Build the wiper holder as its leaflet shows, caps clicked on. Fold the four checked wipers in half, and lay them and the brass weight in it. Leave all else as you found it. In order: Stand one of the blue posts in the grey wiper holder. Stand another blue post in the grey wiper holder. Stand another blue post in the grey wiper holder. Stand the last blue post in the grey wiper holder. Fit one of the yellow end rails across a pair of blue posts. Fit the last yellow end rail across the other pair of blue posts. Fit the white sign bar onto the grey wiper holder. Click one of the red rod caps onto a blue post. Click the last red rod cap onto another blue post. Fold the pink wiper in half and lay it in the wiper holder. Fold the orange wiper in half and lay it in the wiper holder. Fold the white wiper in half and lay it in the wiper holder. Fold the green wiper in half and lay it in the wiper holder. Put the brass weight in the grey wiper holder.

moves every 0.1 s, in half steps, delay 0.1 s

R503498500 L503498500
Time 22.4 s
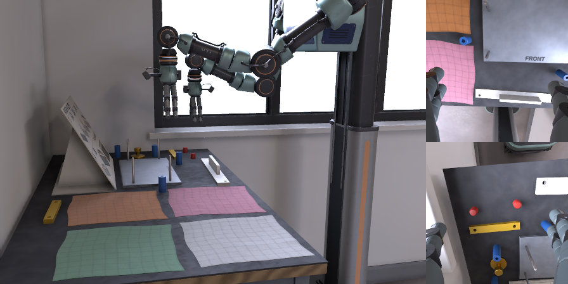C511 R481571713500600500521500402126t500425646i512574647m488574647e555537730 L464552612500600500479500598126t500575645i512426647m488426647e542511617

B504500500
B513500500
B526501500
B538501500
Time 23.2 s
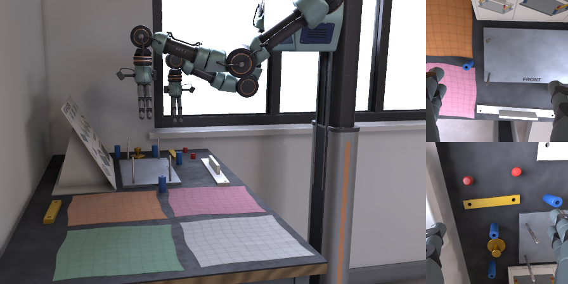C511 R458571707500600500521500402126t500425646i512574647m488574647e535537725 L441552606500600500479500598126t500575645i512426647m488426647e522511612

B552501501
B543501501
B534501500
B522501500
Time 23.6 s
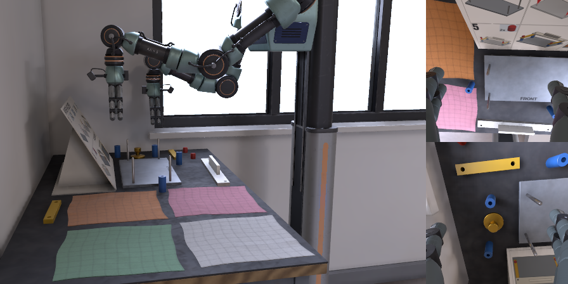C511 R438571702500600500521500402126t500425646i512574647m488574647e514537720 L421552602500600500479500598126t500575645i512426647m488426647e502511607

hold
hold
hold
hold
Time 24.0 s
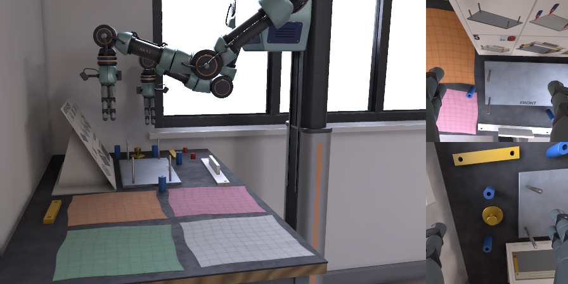C511 R435571701500600500521500402126t500425646i512574647m488574647e509537719 L418552600500600500479500598126t500575645i512426647m488426647e496511606

hold
hold
hold
hold
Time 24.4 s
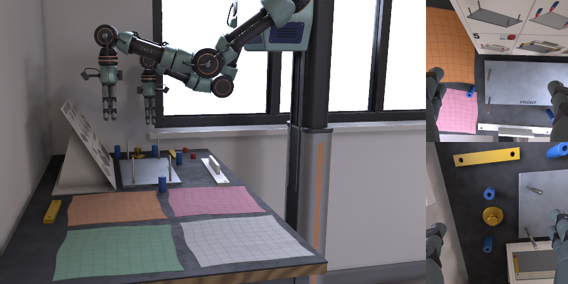C511 R435571701500600500521500402126t500425646i512574647m488574647e509537719 L418552601501600500479500598126t500575645i512426647m488426647e496511605

hold
hold
Rt500501500i500499500m500499500
R500502500t500509500i500491500m500491500
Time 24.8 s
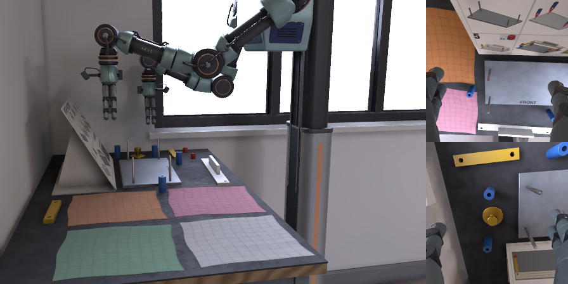C511 R435571701500600500521500402126t500425646i512574647m488574647e509537719 L419552601500600500479500598126t500575645i512426647m488426647e496511605

R501506501t500512500i500488500m500488500
R506508502t500511500i500489500m500489500
R507510504t500508499i500490499m500490499
R507514504t500507500i500489500m500489500
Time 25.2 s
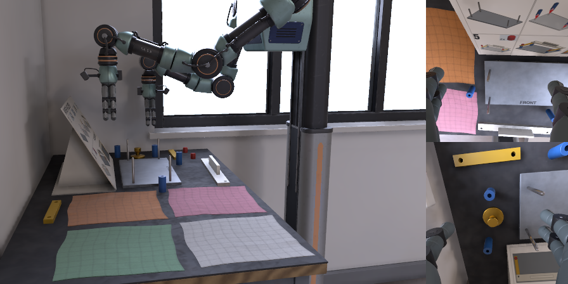C511 R435572702500600500521500402107t500437646i512561647m488561647e509537719 L418552601500600500479500598126t500575645i512426647m488426647e496511605

R509516505t500506500i500489500m500489500
R506516505t500506500i500488500m500488500
R506516505t500507500i500489500m500489500
R506516505t500508500i500489500m500489500
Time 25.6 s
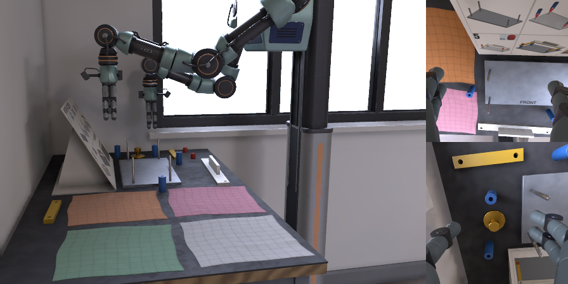C511 R436576703500600500521500402086t500445646i512548647m488548647e511538720 L418552601500600500479500598126t500575645i512426647m488426647e496511605

R509516505t500508500i500490500m500490500
R507516507t500509500i500495500m500495500
R507516507t500509500i500496500m500496500
R506516505t500509500
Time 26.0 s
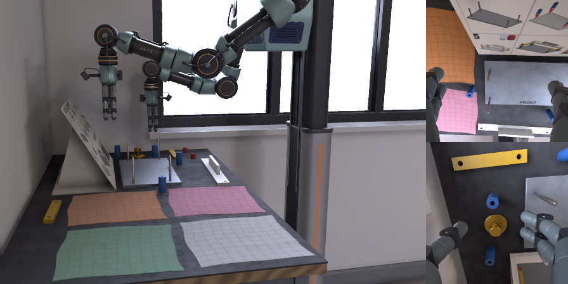C511 R437580704500600500521500402066t500455646i512538647m488538647e513538722 L418552601500600500479500598126t500575645i512426647m488426647e496511605

R507516504t500501500i500496500m500496500
R507516504t500511498i500488498m500488498
R507516504t500503499i500497499m500497499
R507516504t500514498i500493499m500493499
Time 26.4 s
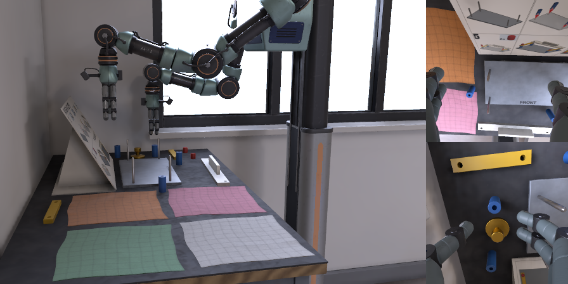C511 R438583705500600500521500402050t500464645i512531646m488531646e515538723 L418552601500600500479500598126t500575645i512426647m488426647e496511605

R506514505t500498501i500506501m500506501
R507516507
R507516507t500494501
R507514504
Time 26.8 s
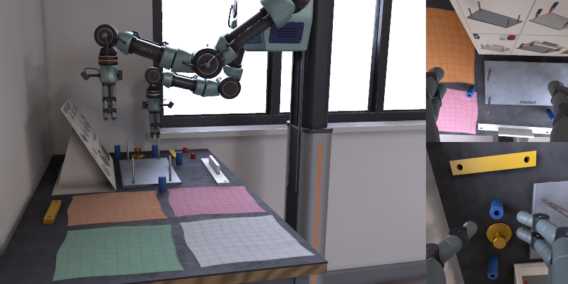C511 R439587707500600500521500402052t500465646i512534647m488534647e516539724 L418552601500600500479500598126t500575645i512426647m488426647e496511605

R506512502
R506510502
R504508504
hold
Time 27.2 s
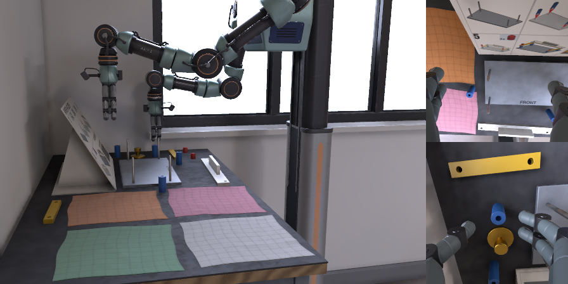C511 R440590707500600500521500402055t500463646i512535647m488535647e518539724 L418552601500600500479500598126t500575645i512426647m488426647e496511605

hold
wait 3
R504496498
hold
R503496497
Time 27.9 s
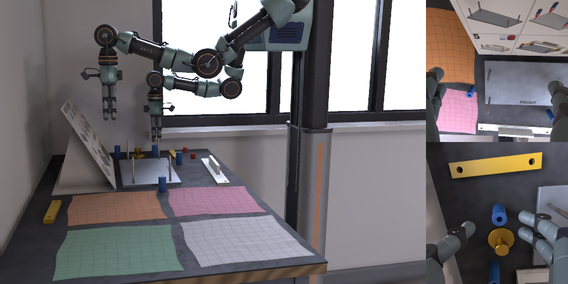C511 R440590708500600500521500402055t500463646i512535647m488535647e518539725 L418552601500600500479500598126t500575645i512426647m488426647e496511605

hold
hold
R503504500t500504500i500496500m500496500
R503510500t500505500i500495500m500495500
R503516500t500505500i500495500m500495500
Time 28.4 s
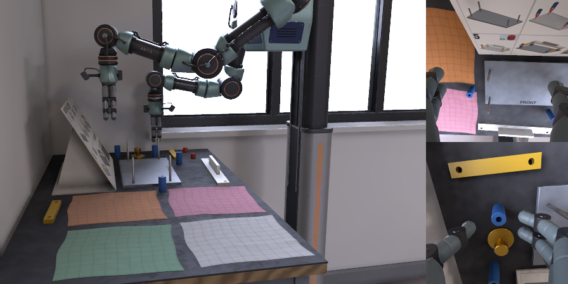C511 R440591707500600500521500402052t500465646i512534647m488534647e518539725 L418552601500600500479500598126t500575645i512426647m488426647e496511605

R501522499t500505500i500495500m500495500
R501526499t500504499i500497499m500497499
R501528499t500514497i500490498m500490498
R501526499t500504499i500497499m500497499
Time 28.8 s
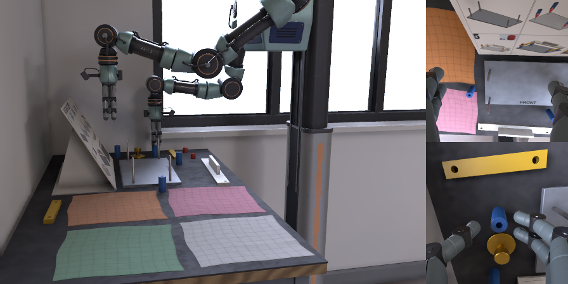C511 R440596707500600500521500402041t500471645i512529646m488529646e518539724 L418552601500600500479500598126t500575645i512426647m488426647e496511605

R501524499t500511497i500491498m500491498
R501518499t500495501i500503501m500503501
R500514500i500503501m500503501
Rt500493502
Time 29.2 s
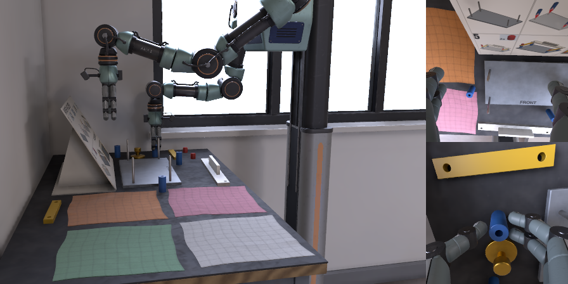C511 R440601707500600500521500402029t500477644i512524646m488524646e518539723 L418552601500600500479500598126t500575645i512426647m488426647e496511605

R503500500
hold
hold
Rt500503500i500497500m500497500
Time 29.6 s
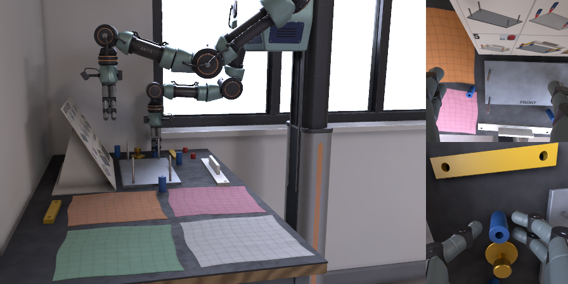C511 R440601707500600500521500402037t500472645i512526646m488526646e518539723 L418552601500600500479500598126t500575645i512426647m488426647e496511605

Rt500504500i500496500m500496500
Rt500504500i500496500m500496500
Rt500504500i500496500m500496500
Rt500504500i500496500m500496500
Rt500504500i500496500m500496500
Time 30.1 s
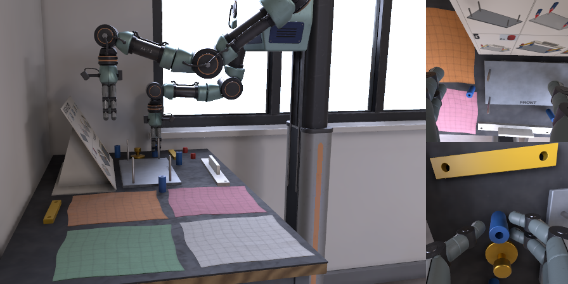C511 R440601707500600500521500402029t500477645i512522646m488522646e518539723 L418552601500600500479500598126t500575645i512426647m488426647e496511605

Rt500504500i500496500m500496500
Rt500504500i500496500m500496500
Rt500504500i500496500m500496500
Rt500502500i500496500m500501500
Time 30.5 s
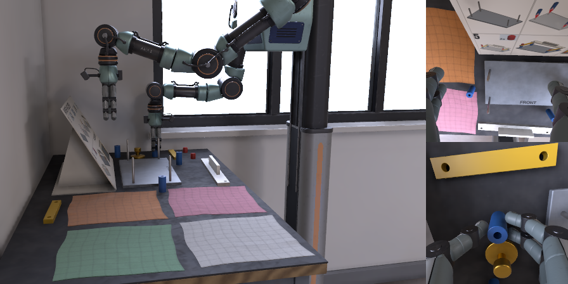C511 R440601707500600500521500402020t500481645i512518646m488518646e518539723 L418552601500600500479500598126t500575645i512426647m488426647e496511605

Rt500499500i500496500m500501500
Ri500496500
Ri500496500
Ri500501500
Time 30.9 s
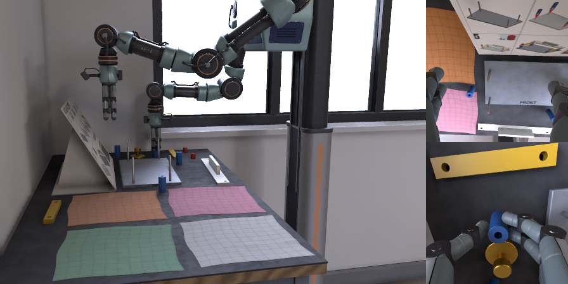C511 R440601707500600500521500402018t500481645i512514646m488519647e518539723 L418552601500600500479500598126t500575645i512426647m488426647e496511605

Rt500505499i500498499m500496499
Rt500508497i500496498m500494498
hold
Rt500507498i500496499m500493498
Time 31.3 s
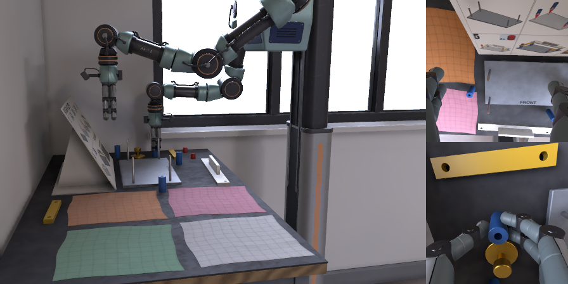C511 R440601707500600500521500402015t500483645i512512646m488518647e518539723 L418552601500600500479500598126t500575645i512426647m488426647e496511605

Rt500508497i500495498m500491497
Rt500509497i500495498m500490497
Ri500495498
R501496499
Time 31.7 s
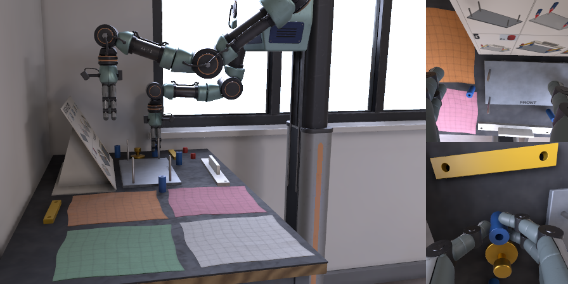C511 R440601707500600500521500402013t500485644i512510645m488518646e518539723 L418552601500600500479500598126t500575645i512426647m488426647e496511605

R501484499m500489497
R501470499
R501454501
R503442500
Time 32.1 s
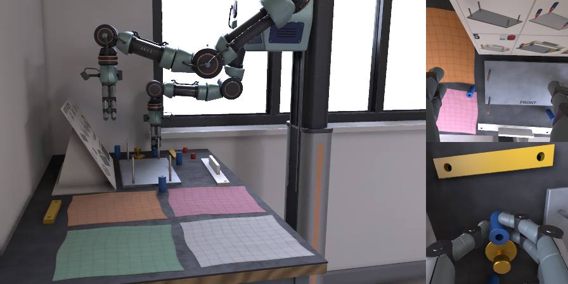C511 R440599707500600500521500402012t500485645i512510645m488518647e518539723 L418552601500600500479500598126t500575645i512426647m488426647e496511605

R501430499
R501428496
R502434491t500510497m500489496
R505442483t500509497i500496499
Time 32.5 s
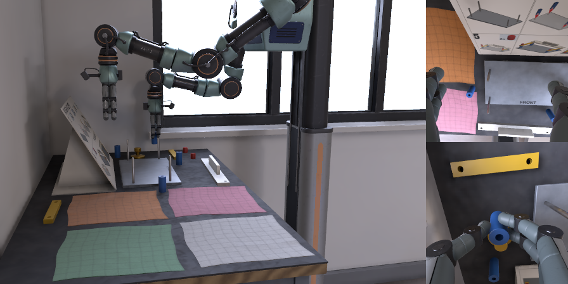C511 R440586707500600500521500402012t500485645i512510645m488518647e517539725 L418552601500600500479500598126t500575645i512426647m488426647e496511605

R505452470
R507462458
R509476444
R512488436
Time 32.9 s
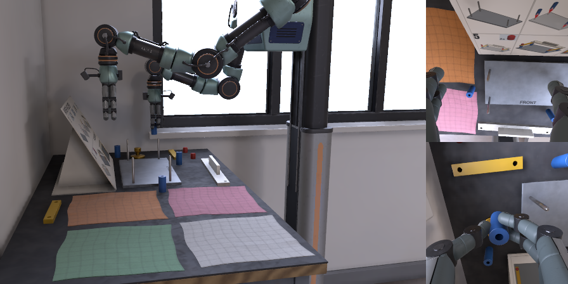C511 R440576702500600500521500402012t500485645i512510645m488518647e516539720 L418552601500600500479500598126t500575645i512426647m488426647e496511605

R513494434
R512496438
R510498450
R508498461
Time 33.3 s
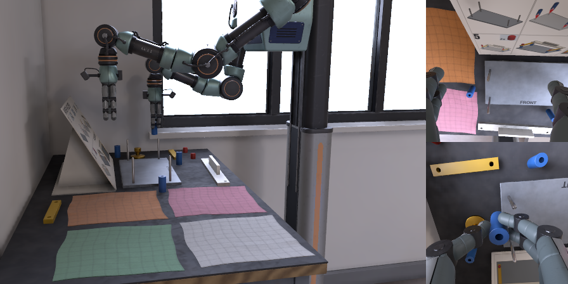C511 R443575689500600500521500402012t500485645i512510645m488518647e517539704 L418552600500600500479500598126t500575645i512426647m488426647e496511605

R504498480
R504498493
hold
hold
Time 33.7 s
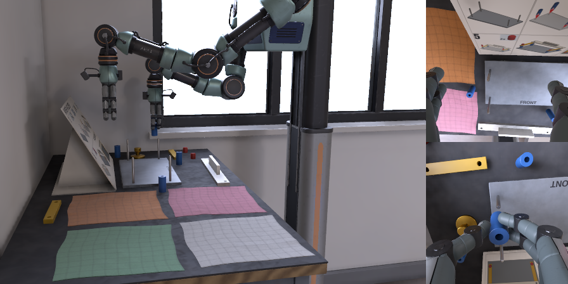C511 R443575684500600500521500402012t500485645i512510645m488518647e519539698 L418552600500600500479500598126t500575645i512426647m488426647e496511605

hold
hold
R506500500499500501500
R511500502
R516502503497500503500
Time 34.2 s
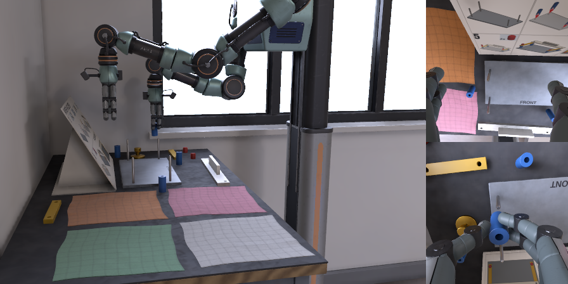C511 R444575684500600500521500402012t500485645i512510645m488518647e519539698 L418552600500600500479500598126t500575645i512426647m488426647e496511605

R519502503496500504500
R519502503
R516500500499500504500
R508500499
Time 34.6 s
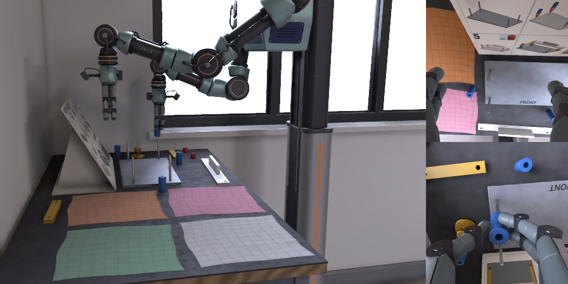C511 R447576684498600498521498402012t500485645i512510645m488518647e523540700 L418552601500600500479500598126t500575645i512426647m488426647e496511605

hold
hold
hold
hold
R503502500
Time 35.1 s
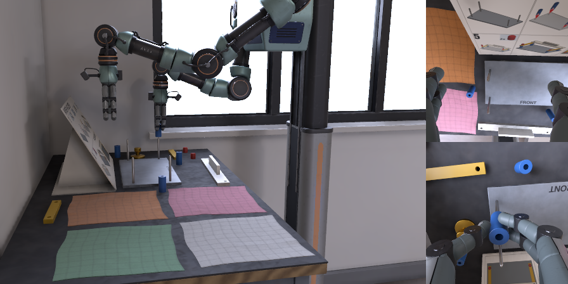C511 R447576684496600498521499402012t500485645i512510645m488518647e525540699 L418552600500600500479500598126t500575645i512426647m488426647e496511605

R503508500
R504510501
R503510500
R503510500
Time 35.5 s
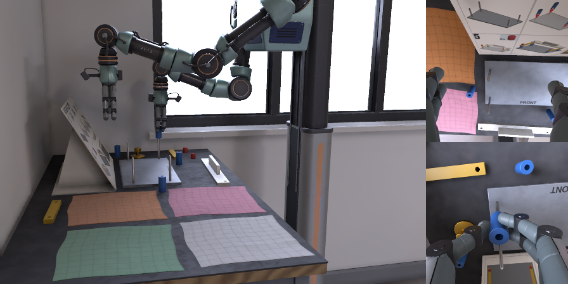C511 R448578684496600498521499402012t500485645i512510645m488518647e526540700 L418552600500600500479500598126t500575645i512426647m488426647e496511605

R501510499
R501510501
R501510501
R503510500
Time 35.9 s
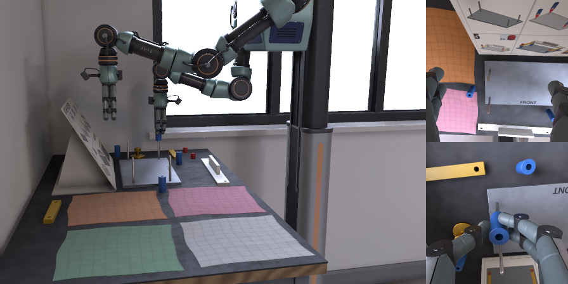C511 R447580685496600498521499402012t500485645i512510645m488518647e526540700 L418552600500600500479500598126t500575645i512426647m488426647e496511605

R501510499i500497499m500488495
R503510500
R503510500
R503510500
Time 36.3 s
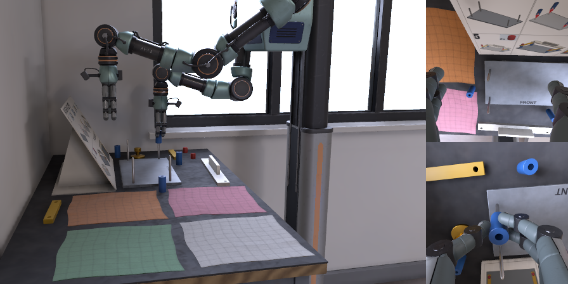C511 R448583684496600498521499402012t500485645i512510645m488518646e527540700 L418552600500600500479500598126t500575645i512426647m488426647e496511605

R501510499
R501510501
R501510501
R503510500
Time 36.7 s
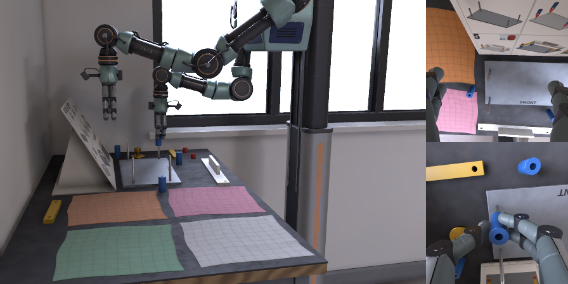C511 R447585684496600498521499402012t500485645i512510645m488518646e527540701 L418552600500600500479500598126t500575645i512426647m488426647e496511605

R503510500
R503510500
R503510500
R503510500
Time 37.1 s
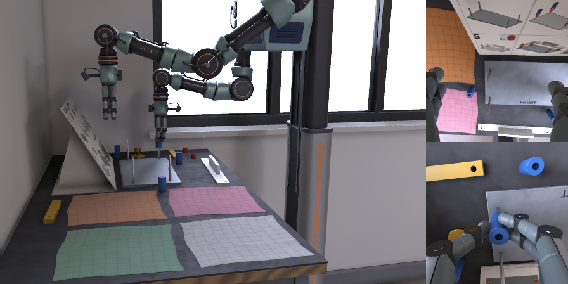C511 R447588684496600498521499402012t500485645i512510645m488518646e527540701 L418552600500600500479500598126t500575645i512426647m488426647e496511605

R503510500
R503510500
R503510500
R503510500
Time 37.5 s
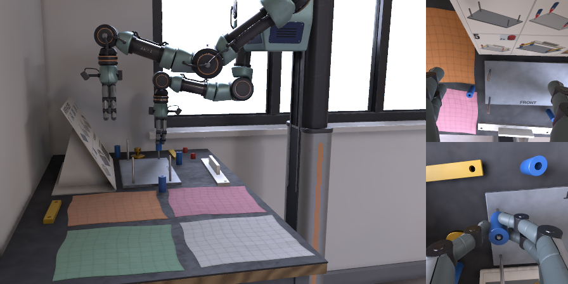C511 R447590684496600498521499402012t500485645i512510645m488518646e528540701 L418552600500600500479500598126t500575645i512426647m488426647e496511605

R503510500
R503510500
R503510500
R503510500
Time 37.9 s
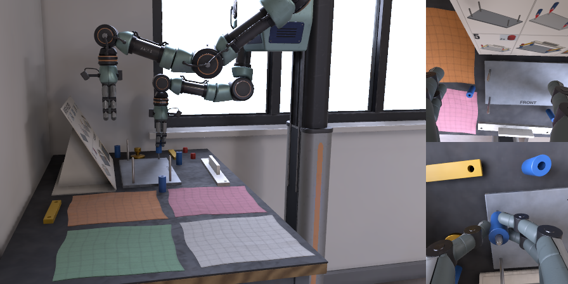C511 R447593684496600498521499402012t500485645i512510645m488518646e528540702 L418552600500600500479500598126t500575645i512426647m488426647e496511605

R503510500
R503512500
R503510500
R503510500
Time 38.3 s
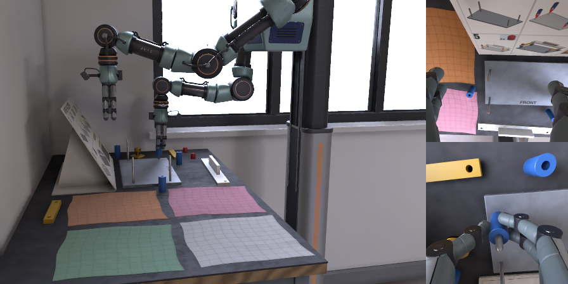C511 R448595684496600498521499402012t500485645i512510645m488518646e528540702 L418552600500600500479500598126t500575645i512426647m488426647e496511605

R503510500
R503510500
R503510500
R503510500
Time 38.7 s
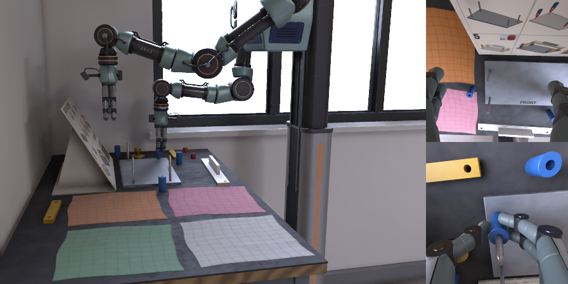C511 R448598684496600498521499402012t500485645i512510645m488518646e528540702 L418552600500600500479500598126t500575645i512426647m488426647e496511605

R503510500
R503510500
R503512500t500510496i500496499m500487495
R503498500t500512495i500495499m500485495
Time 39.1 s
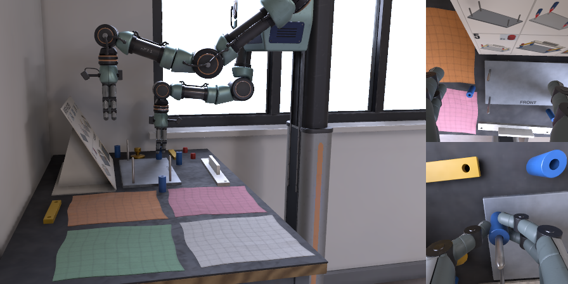C511 R447599684496600498521499402012t500485645i512509645m488518646e528540702 L419552600500600500479500598126t500575645i512426647m488426647e496511605

Rm500485495
R500498500i500496498
hold
hold
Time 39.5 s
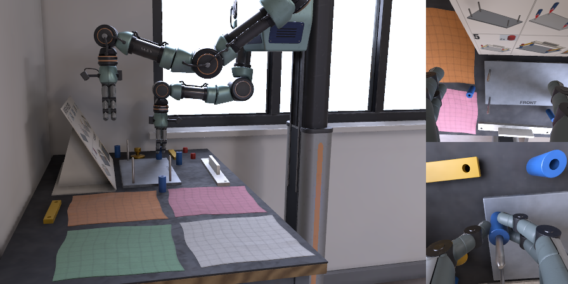C511 R447599684496600498521499402011t500485645i512509646m488518646e528541702 L418552600500600500479500598126t500575645i512426647m488426647e496511605

hold
Rt500508497i500497499m500491497
Rt500501500i500499500m500498500
Rt500499500i500501500m500501500
Rt500497500i500503500m500502500
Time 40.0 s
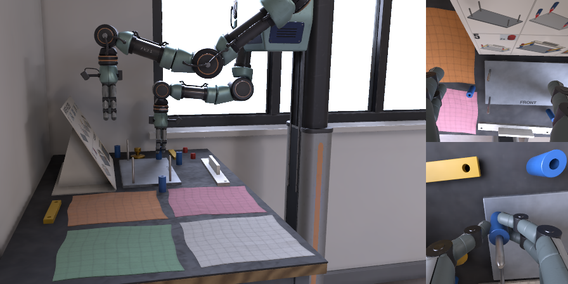C511 R447599684496600498521499402012t500485645i512509646m488518646e528540702 L418552600500600500479500598126t500575645i512426647m488426647e496511605

Rt500497500i500504500m500503500
Rt500494500i500510500m500506500
Rt500487500i500518501m500513500
Rm500509500
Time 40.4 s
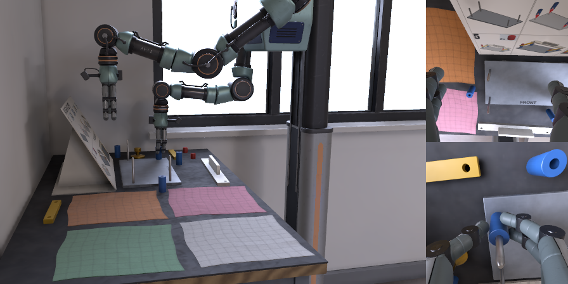C511 R447599684496600498521499402020t500481645i512514646m488522647e528540702 L418552600500600500479500598126t500575645i512426647m488426647e496511605

Ri500512501
hold
R503498500t500498500
hold
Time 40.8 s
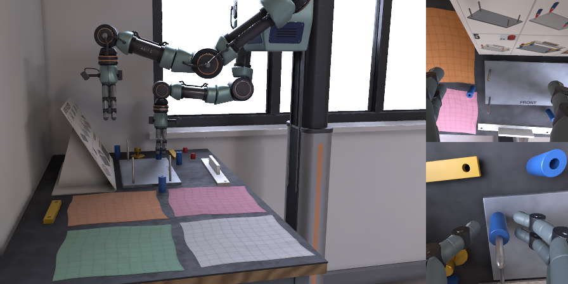C511 R447599684496600498521499402044t500469645i512529647m488531647e528540702 L418552600500600500479500598126t500575645i512426647m488426647e496511605

hold
hold
R503484500t500497501i500503500m500502500
R503468500
R500452500t500498500m500502500
